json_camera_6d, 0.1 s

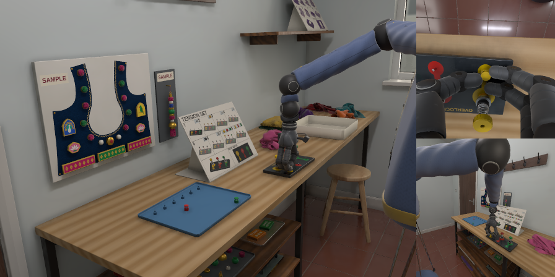R 345 130 1588, 4 96 26, -59 23 -77, 6, tips 0 -17 158, 15 14 160, -15 9 159. Camera 581, -4 -96 -26
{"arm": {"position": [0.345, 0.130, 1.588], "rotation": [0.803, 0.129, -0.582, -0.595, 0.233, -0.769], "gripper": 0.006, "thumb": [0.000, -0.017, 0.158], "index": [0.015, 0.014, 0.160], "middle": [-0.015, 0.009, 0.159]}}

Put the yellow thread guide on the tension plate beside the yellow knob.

{"arm": {"position": [0.345, 0.131, 1.588], "rotation": [0.803, 0.129, -0.582, -0.595, 0.233, -0.769], "gripper": 0.003, "thumb": [0.000, -0.015, 0.158], "index": [0.015, 0.012, 0.159], "middle": [-0.015, 0.009, 0.159]}}
